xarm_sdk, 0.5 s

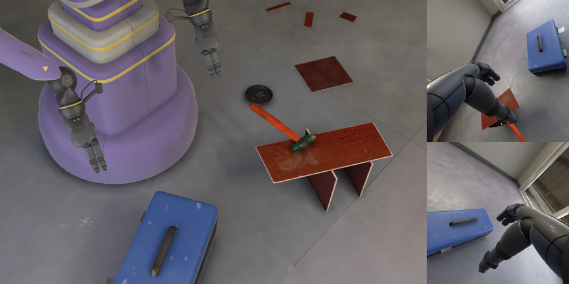R 380 -356 485, 7 9 -99, 88 -47 2, 83, tips 17 -11 104, 26 92 107, 7 92 107. L 397 53 538, 7 16 -98, -90 44 1, 72, tips 17 2 106, 26 -85 107, 7 -85 107. Camera 1210 -840 1622, -43 48 -76, 74 68 2
right.set_servo_cartesian([380.1, -356.3, 485.4, 179.1, -6.4, 62.1])
right.set_gripper_position(850)
right.move_thumb(16.7, -10.8, 104.2)
right.move_index(26.3, 91.8, 106.6)
right.move_middle(7.2, 91.8, 106.6)
left.set_servo_cartesian([397.1, 53.1, 538.2, 179.6, 10.3, -116.2])
left.set_gripper_position(742)
left.move_thumb(16.9, 2.5, 106.5)
left.move_index(26.3, -85.3, 106.8)
left.move_middle(7.2, -85.3, 106.8)

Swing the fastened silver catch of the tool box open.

right.set_servo_cartesian([406.0, -292.8, 424.7, 182.4, -13.8, 21.0])
left.set_servo_cartesian([465.8, 149.0, 520.2, 170.4, 22.2, -157.9])
left.set_gripper_position(770)
left.move_thumb(16.9, 4.6, 106.0)
left.move_index(26.3, -84.8, 106.6)
left.move_middle(7.2, -85.8, 106.6)
